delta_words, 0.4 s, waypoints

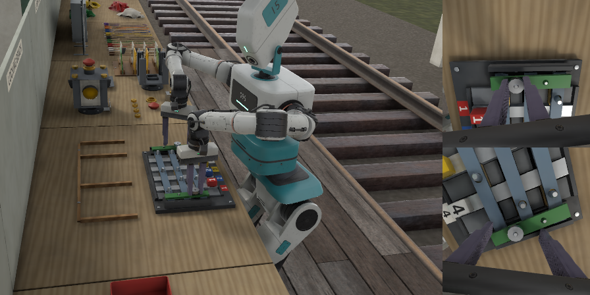R -113 894 1811, 0 100 -1, -97 0 26, 86. L -26 892 1464, -1 100 0, -93 -1 -37, 26. Base. Camera 953, 3 44 90, 100 -7 0

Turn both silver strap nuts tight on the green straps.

R right 2 near 1 ccw 10 close 70 L right 0 tipaway 0 close 26 B500500500
